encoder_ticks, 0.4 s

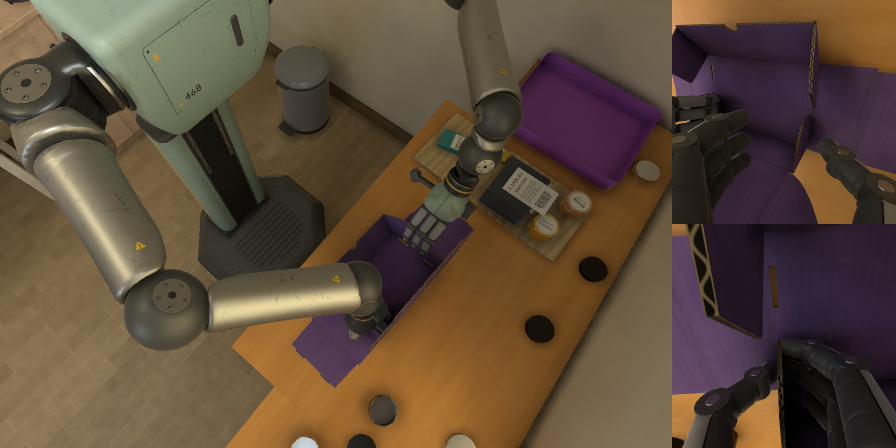R joints 88 18 -116 80 -58 -6 66, 600 -102 21, 17 1 -99, 4 100 2, 0, tips 0 -11 144, 23 6 143, 0 5 146, -23 5 145. L joints 82 40 -91 90 -65 9 48, 572 122 121, 2 -41 -91, 5 91 -41, 64, tips 0 42 145, 23 -40 147, 0 -40 147, -23 -39 147. Torso joints 783. Base. Camera 618 -241 957, -24 28 -93, 75 66 0
3051,2256,725,2963,1386,1982,2795,0,0,-11,144,23,6,143,0,5,146,-23,5,145,2981,2503,1018,3069,1308,2148,2589,64,0,42,145,23,-40,147,0,-40,147,-23,-39,147,783,0,0,2048

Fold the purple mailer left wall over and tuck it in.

3036,2250,714,2950,1402,1972,2785,0,0,-4,142,23,5,145,0,2,145,-23,4,145,2905,2631,1046,2983,1377,2362,2407,64,0,42,145,23,-40,147,0,-40,147,-23,-40,147,782,0,0,2048
